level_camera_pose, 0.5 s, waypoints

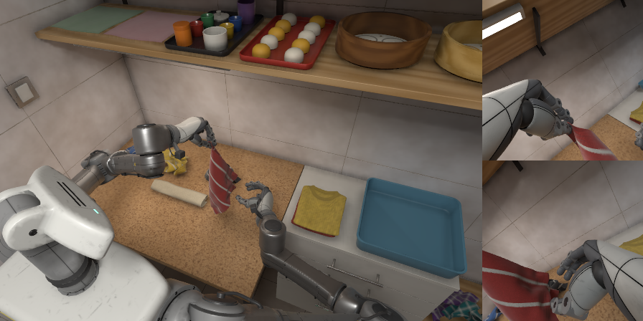R -32 801 669, -72 35 60, 64 0 77, 40, tips 14 22 134, 26 79 135, 7 79 135, -11 43 71. L -136 624 735, 34 89 30, -52 44 -73, 0, tips 17 -45 135, 27 -55 136, 5 -51 135, -11 -46 60. Base. Camera 1806, -4 69 72, 100 5 0
R492700417428535560564500577040t500500500i500500500m500500500r500500500 L466656434534589530448544427000t500500500i500500500m500500500r500500500 B500500500

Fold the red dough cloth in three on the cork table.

R495701415428533561564500577040i500499500m500501500 Lt502479492i496512495m500508496r500501501
